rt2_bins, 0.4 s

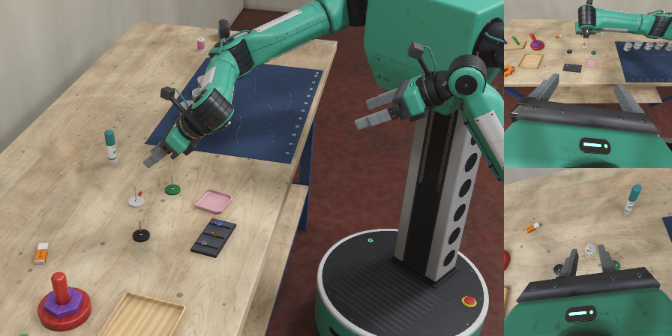R 796 -237 143, 42 -58 -70, -81 -58 -1, 40. L 522 160 324, 46 -73 -51, -88 -47 -12, 110. Camera 1509 887 991, -56 -61 -56, -74 67 1

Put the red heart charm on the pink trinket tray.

0 142 134 89 136 134 80 163 128 128 128 128 128 128 0
